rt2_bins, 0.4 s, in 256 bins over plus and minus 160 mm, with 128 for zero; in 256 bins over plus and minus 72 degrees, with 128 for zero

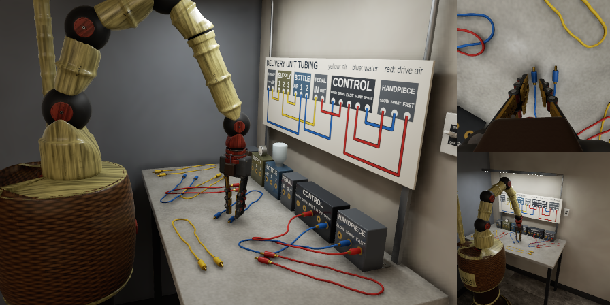R 508 -70 40, -1 0 -100, -69 72 0, 24. Base. Camera 128 -1084 516, 32 91 -26, 94 -33 2

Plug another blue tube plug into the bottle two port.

0 128 128 116 128 128 128 208 128 128 128
